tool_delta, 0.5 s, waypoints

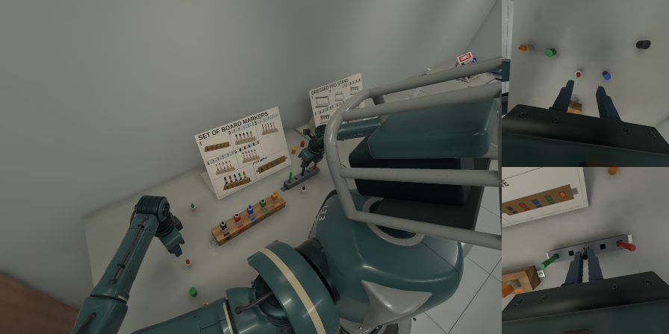R 244 713 724, -14 97 20, 83 0 56, 11. L -240 669 317, 0 100 0, -71 0 70, 42. Base. Camera 811, 0 71 71, 100 0 0

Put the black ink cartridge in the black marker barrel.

R507499475500500500496 L500500500 B500500500
